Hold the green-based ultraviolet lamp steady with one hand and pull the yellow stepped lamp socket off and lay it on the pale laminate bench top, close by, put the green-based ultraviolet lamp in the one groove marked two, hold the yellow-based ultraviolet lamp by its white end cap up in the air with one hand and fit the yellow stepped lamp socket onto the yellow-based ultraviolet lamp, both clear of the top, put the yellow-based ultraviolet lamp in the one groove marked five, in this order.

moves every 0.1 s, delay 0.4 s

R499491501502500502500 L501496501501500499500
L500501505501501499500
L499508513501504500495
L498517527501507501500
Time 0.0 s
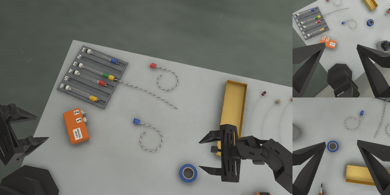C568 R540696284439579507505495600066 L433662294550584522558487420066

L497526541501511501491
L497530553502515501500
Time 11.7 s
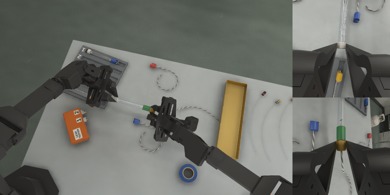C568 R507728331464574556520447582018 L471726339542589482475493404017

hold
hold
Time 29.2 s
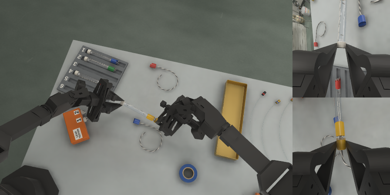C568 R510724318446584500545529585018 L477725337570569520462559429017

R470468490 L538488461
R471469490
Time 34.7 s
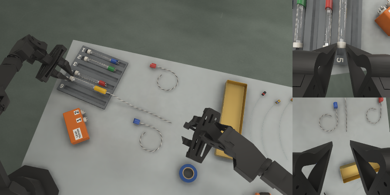C568 R531702302467591526539488592036 L427731363550584478460499408017

L496509504
L497506503
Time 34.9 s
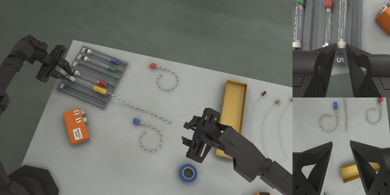C568 R531702302467591526539488592036 L426732364549584478460499408017

L498503502
hold
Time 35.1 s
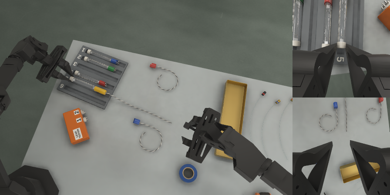C568 R531702302467591526539488592036 L426734364548585478460499408017

hold
hold
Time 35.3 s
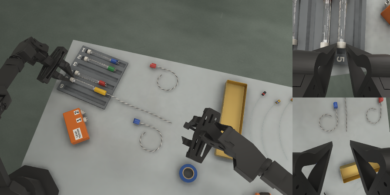C568 R531702302467591526539488592036 L426736364548585478461499408017

hold
L499496502501500499510
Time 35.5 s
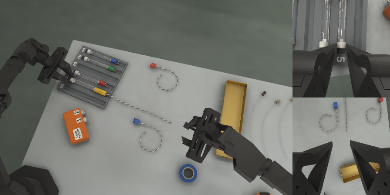C568 R531702302467591526539488592036 L425737364548585478461499408017

L499496502501500499509
hold
hold
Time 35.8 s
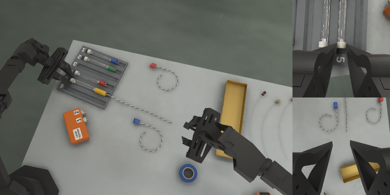C568 R531702302467591526539488592036 L425738364548585478461499408017

hold
hold
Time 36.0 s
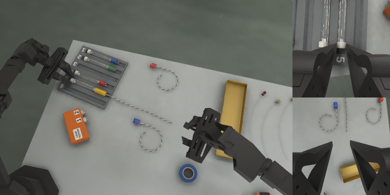C568 R531702302467591526539488592036 L425738364548585478461499408022

hold
hold
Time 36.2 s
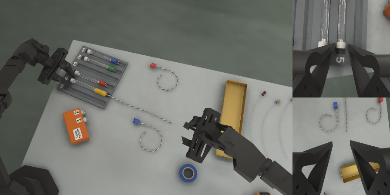C568 R531702302467591526539488592036 L426738364548585478460499408026

L496483507503499500500
L493472510505499500500
L487461511506498501500
L482452510508498502500
L483454503512497504500
L487461495516495507500
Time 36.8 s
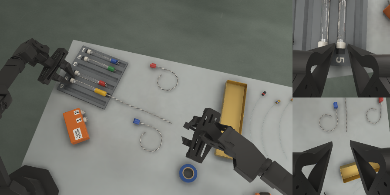C568 R531702302467591526539488592036 L426738364548585478460498408026

L492469487519493510500
L495474482521492512500
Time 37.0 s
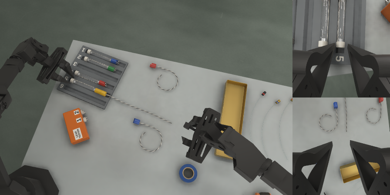C568 R531702302467591526539488592036 L425736364548585477460498408026

L497475480522493513500
L497475479523493513500
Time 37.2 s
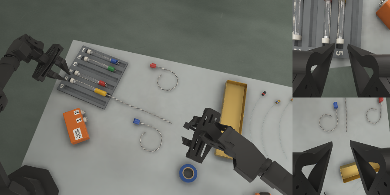C568 R531702302467591526539488592036 L422731365546586481461500408026

L496476479523493513500
L494476480523492513500
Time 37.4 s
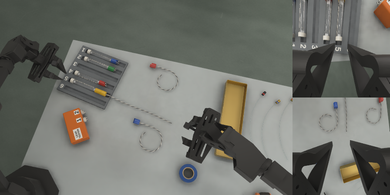C568 R531702302467591526539488592036 L420727363543590489465506407026

L494477480522492514500
L494477481522493513500
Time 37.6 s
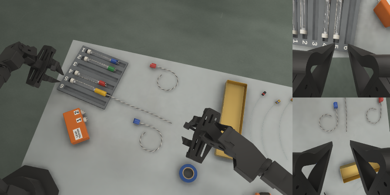C568 R531702302467591526539488592036 L419725360537593500468513406026

L496479485519495511500
L497481490515497508500
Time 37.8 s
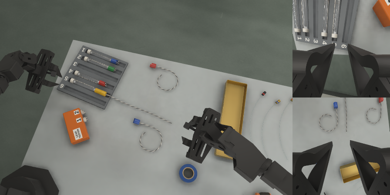C568 R531702302467591526539488592036 L418723356530595512471521407026

hold
hold
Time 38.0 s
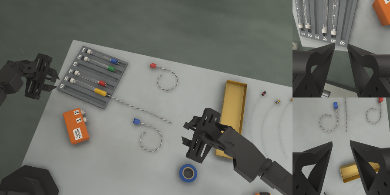C568 R531702302467591526539488592036 L416720353522595523474529408026

hold
hold
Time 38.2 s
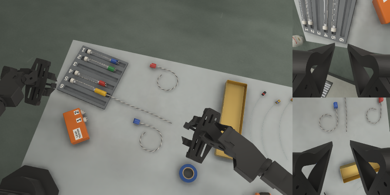C568 R531702302467591526539488592036 L415718350514593533475536410026

hold
hold
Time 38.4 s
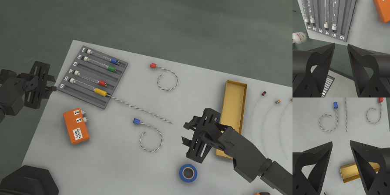C568 R531702302467591526539488592036 L415717348511592538475540412026

hold
hold
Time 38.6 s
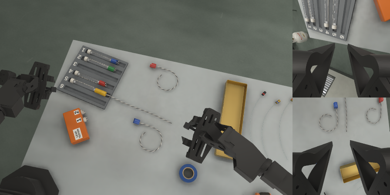C568 R531702302467591526538488592036 L414717348510592539475540412026

hold
hold
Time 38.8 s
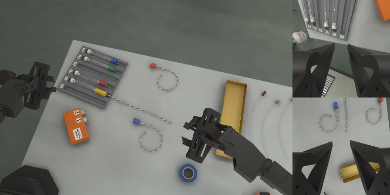C568 R531702302467591526538488592036 L414717348510592539475540412026

hold
hold
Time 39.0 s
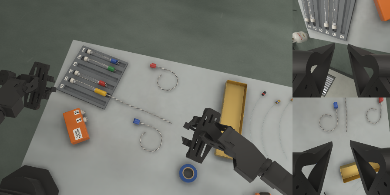C568 R531702302467591526538488592036 L414717348510592539475540412026

hold
hold
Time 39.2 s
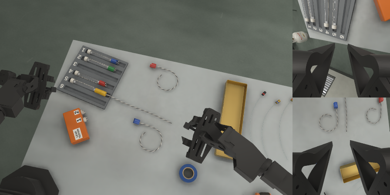C568 R531702302467591526538488592036 L414717348510592539475540412026

done
